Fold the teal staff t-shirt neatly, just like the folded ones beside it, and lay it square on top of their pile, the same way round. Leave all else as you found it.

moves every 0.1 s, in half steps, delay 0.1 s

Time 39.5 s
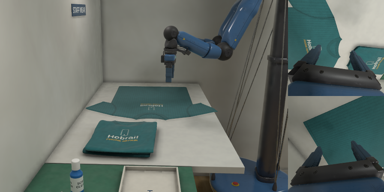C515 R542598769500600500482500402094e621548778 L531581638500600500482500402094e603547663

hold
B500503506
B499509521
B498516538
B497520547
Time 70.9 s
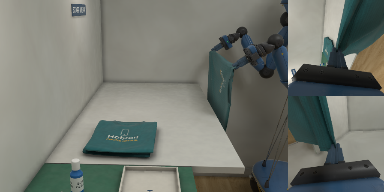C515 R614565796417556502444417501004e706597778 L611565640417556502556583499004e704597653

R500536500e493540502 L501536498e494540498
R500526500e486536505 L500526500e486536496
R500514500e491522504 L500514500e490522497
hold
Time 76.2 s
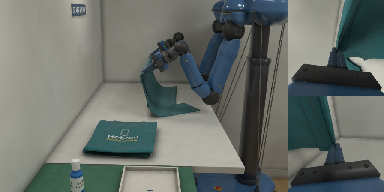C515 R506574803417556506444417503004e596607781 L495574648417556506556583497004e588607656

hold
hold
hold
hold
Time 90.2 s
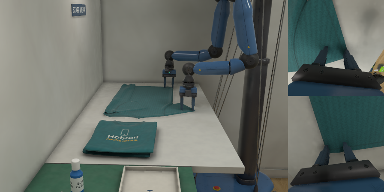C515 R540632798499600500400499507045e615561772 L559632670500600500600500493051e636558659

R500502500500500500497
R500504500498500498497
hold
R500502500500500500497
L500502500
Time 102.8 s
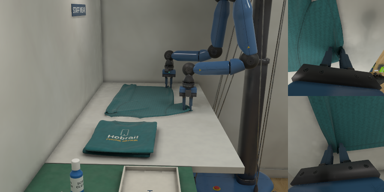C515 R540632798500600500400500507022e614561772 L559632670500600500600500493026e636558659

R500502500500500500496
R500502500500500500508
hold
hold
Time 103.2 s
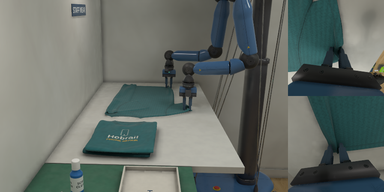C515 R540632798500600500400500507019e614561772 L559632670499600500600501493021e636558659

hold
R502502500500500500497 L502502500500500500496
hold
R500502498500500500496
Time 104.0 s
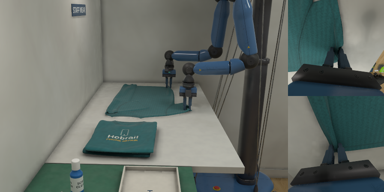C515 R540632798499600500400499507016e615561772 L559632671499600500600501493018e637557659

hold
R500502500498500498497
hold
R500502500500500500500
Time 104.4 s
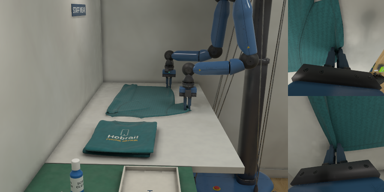C515 R540632798500600500400500507011e614561772 L559632671500600500600500493013e636558659

R500502500500500500494 L502502500500500500494
R502502500500500500494 L502502500500500500494
L502502498500500500495
hold
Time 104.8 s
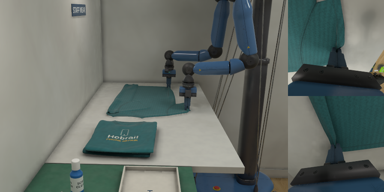C515 R540632798500600500400500507004e614561772 L559632671500600500600500493005e636558659

hold
R500502500500500500490
hold
hold
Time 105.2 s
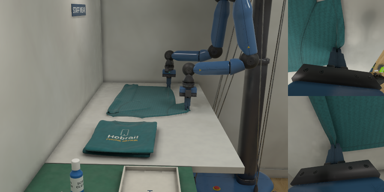C515 R540632798499600500400499507004e615561772 L559632670500600500600500493003e637558659

L500502500
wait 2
L500498500
R502500500 L500494500
R502496500 L500486500
R500494500 L500478500
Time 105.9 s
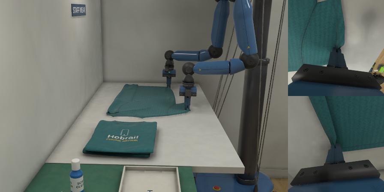C515 R540631798499600500400499507004e615561772 L559631670500600500600500493003e637558659

R500492500 L498470500
R498488500 L494464499
R498486500 L490456500
R496484501 L485450501
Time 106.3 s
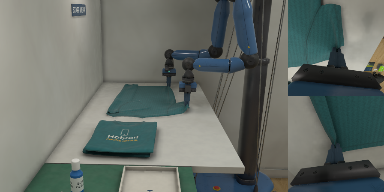C515 R540629798499600500400499507004e615561772 L558624670500600500600500493003e637557659

R494482501 L481446502
R492482500 L473442500
R490482500 L463440502
R487482501 L454440504
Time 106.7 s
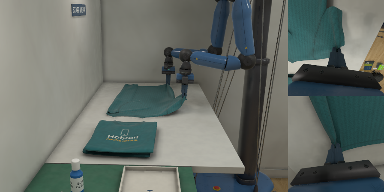C515 R538626798499600500400499507003e614561772 L553611671500600500600500493003e633558660

R485482501 L450444506
R485484501 L444448504
R483486503 L438454505
R481486502 L432460504
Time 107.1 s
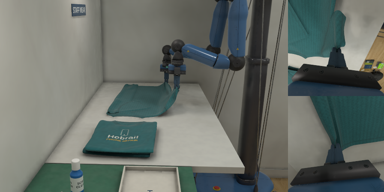C515 R535622798499600500400499507003e611561773 L541599672500600500600500493003e620561661

R480488500500500498500 L429470505
R479490502499500496500 L425482506500502502500
R479492502499500494500 L423486506
R479494502499500494500 L421486506
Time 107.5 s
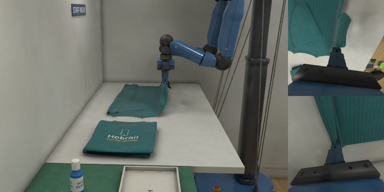C515 R530619799502600500400502507003e607560774 L525593673500600500600500492003e602561664

R479498502500500492500 L423490506500500500500
R477500503500500492500 L423498506
R479502502500500490500 L423508504
R479502502500500490500 L425516504
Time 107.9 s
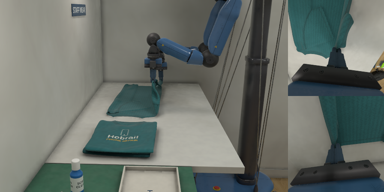C515 R526619799508600499401508507003e599559776 L508592674500600500600500492003e586557665

R479502502498500489500 L429524505
R481504502498500489500 L434528504
R484506501500500490500 L436534505
R484508501501500488500 L440542505
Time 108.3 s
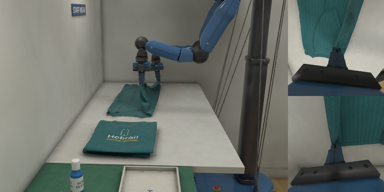C515 R521620799516599499401516507003e590556778 L492598675500600500600500492003e572552667

R485510501499500487500 L448548503
R487510501498500489500 L454552503
R489510502500500490500 L461554502
R492512500500500490500 L469554502
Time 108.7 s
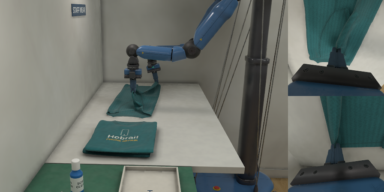C515 R518623800524597498403524507003e581552780 L481609676500600500600500492003e561546668

R494510501500500492500 L479550502
R498508502499500494500 L485544501
R500508500499500494500 L491538502
R498506500499500494500 L494534501
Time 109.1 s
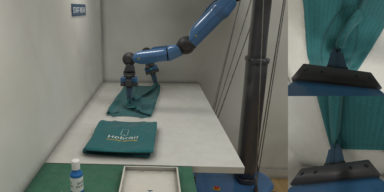C515 R517625800530595498405530507003e574548782 L476620676500600500600500492003e553540668

R500506500 L496528501
R500504500501500496500 L498520500
R500504500 L500512500
L500508500
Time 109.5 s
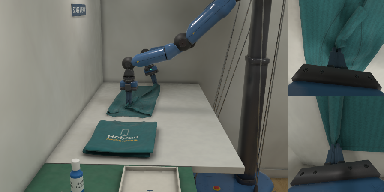C515 R516626800534594498406534507003e571546782 L475626676500600500600500492003e549536669

hold
L500500500
hold
hold
R502500500498500498500
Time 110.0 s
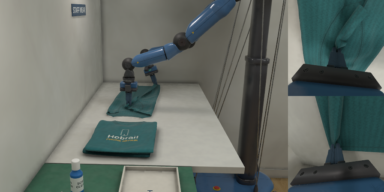C515 R516626800533594498406534507003e570546782 L475627677500600500600500492003e548535669

L504500499
R504500499501500496500 L508500500498500498500
R506500499501500494500 L511500498499500496500
R506500499499500494500 L515500499499500496500
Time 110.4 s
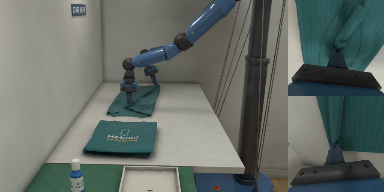C515 R517627800536593498407536507003e569545783 L476627676501600500600499492003e549536669

R508500500499500494500 L517502497501500496500
R508500500499500494500 L518502500501500496500
R508500500500500492500 L516500499499500494500
R506500499500500492500 L515500499
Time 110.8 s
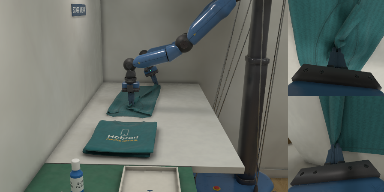C515 R518627800540592497409540506003e568544783 L480627676504600500600496493003e551538669

R506502499499500494500 L511500498499500496500
L511502498
hold
hold
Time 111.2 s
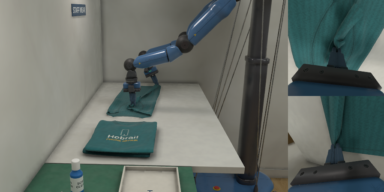C515 R519627800543590497410543506003e565542784 L482627676507600499599493493003e552538669

hold
hold
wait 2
L498498500
R500498500 L496498501
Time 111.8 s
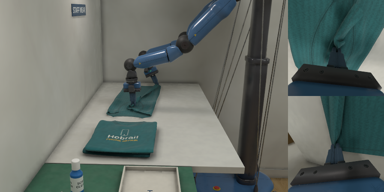C515 R519627800543590497410543506003e565542784 L482627676507600499599493493003e552539669

R498498502500500502500 L491498502502500502500
R494498501501500504500 L485498501501500504500
R492498500501500504500 L482498500501500506500
R492498500501500504500 L479496502501500506500
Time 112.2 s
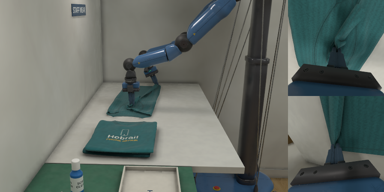C515 R518627800541591497409541506003e566542783 L480627676505600500600495493003e550537669

R492498500499500506500 L479496502501500506500
R494498501499500506500 L483498503
R496498501 L487498501499500504500
L492498500
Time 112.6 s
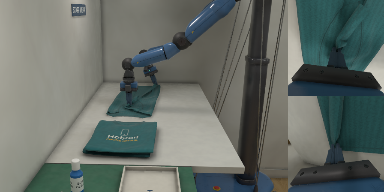C515 R517627800538593497408538506003e567543783 L475626677501600500600499493003e547534669

hold
hold
hold
R498500500502500502510 L498498500500500502511
R496498499502500502525 L496498499502500502525
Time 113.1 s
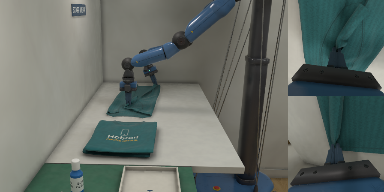C515 R517627800537593497408538506003e567543783 L475626676500600500600500493003e547534669

R494498501501500504500 L496500501501500504500
R489498502501500506533 L492498500501500506539
R489498502499500506500 L489498502501500506500
R487496501501500506513 L485496501501500506532
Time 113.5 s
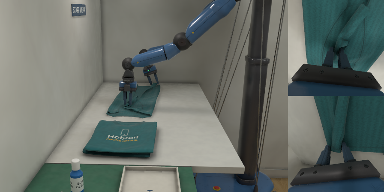C515 R515627800534594498406534507043e568544783 L473626677496600500600504493027e548535669

R487496501501500506500 L487498501501500506500
R490498500501500506500 L490498500501500506500
R492498500 L494498501499500504500
R496498499500500502500 L496498501
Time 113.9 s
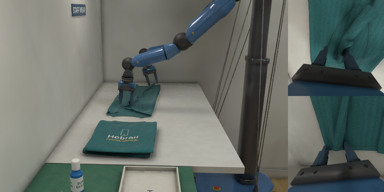C515 R512626800530595498405530507051e568544783 L471626677492600501599508493051e548535669

L498498502500500502500
hold
hold
R500500500
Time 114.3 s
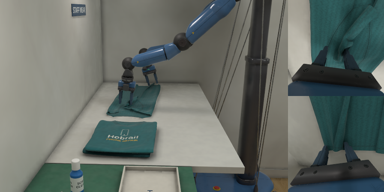C515 R512626800529596498405529507051e568544783 L470626677491600500599509493051e548535669

L500500498
hold
R498500500502500502500 L498500500
R496500501501500504500 L495498503502500502500
R491502502500500508500 L491498504501500506500
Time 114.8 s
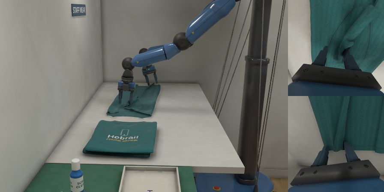C515 R511626800528596498404528507051e568544783 L470626677491600500599509493051e548535669

R485502501500500510500 L487500505500500508500
R480504500501500515500 L480500508500500510500
R475504501500500518500 L475498511501500515500
R473504502502500519500 L471498512501500516500
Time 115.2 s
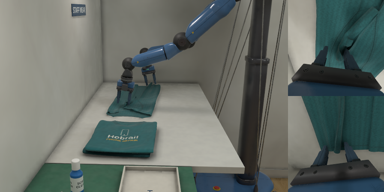C515 R508627800519598499402519507051e570546782 L466626678484599501598516493051e548535670

R469500504502500521500 L471500512501500515500
R469500502500500518500 L470498514501500515500
R467500503501500516500 L470496514501500515500
R467498503501500515500 L470496514501500515500
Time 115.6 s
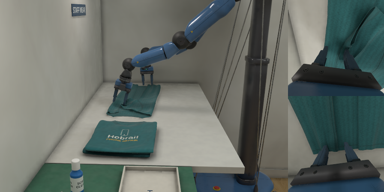C515 R501627801505600499400505507051e573547782 L460625681473596501596527493051e547533671

R469496502501500513500 L470494514501500515500
R473494500501500513500 L478490510501500513500
R480490500502500511500 L483486504502500511500
R485478501500500508500 L487478501
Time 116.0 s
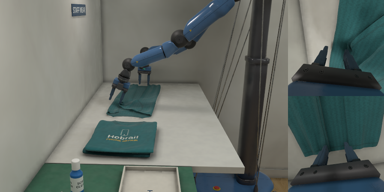C515 R494626801495600500400495507051e572547782 L454624684463593502593537493051e545532672

R487466501501500506500 L492470500501500504500
R488454499501500504500 L492460500
R490448498499500504500 L496458501500500502500
R494452499 L496458501
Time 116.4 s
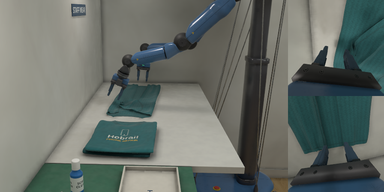C515 R491618801491600501401491507051e573548782 L452616684461592503592540494051e549535672

R498460500500500502500 L500468500500500502500
R498470500 L498476500
R500482500 L500486498
R500492500
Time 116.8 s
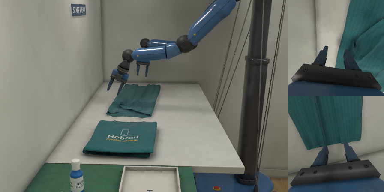C515 R491610801490599500401490507051e574548781 L451610684460591503591541493051e552538671

L500498500
hold
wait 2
B500502506
B501505518
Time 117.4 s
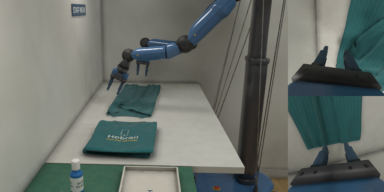C515 R491610801490599500401490507051e574548781 L451610684460591503591541493051e552539671

B502509531
R499498494502500500500 B504513542
B504517552
B504519561
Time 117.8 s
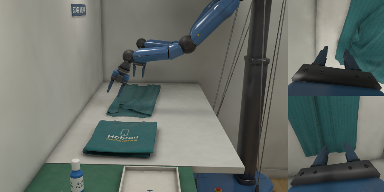C515 R483610785489599499401489499051e568548772 L454609666459591499591541501051e555539661

B504520568
B505521572
B505522574
B505523575
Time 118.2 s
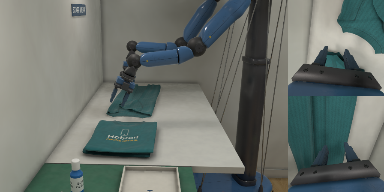C515 R469610743490599498403489478051e555548749 L465610620461591491589540520051e566539637

B505522574
B505521570
B504519563
B503517555
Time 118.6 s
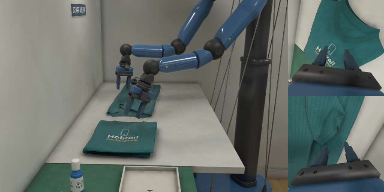C515 R465610695491599496410490457051e547548720 L488610574464591483583540539051e582539613

B503514546
R500498506 B503510535
B502506523
B501503510
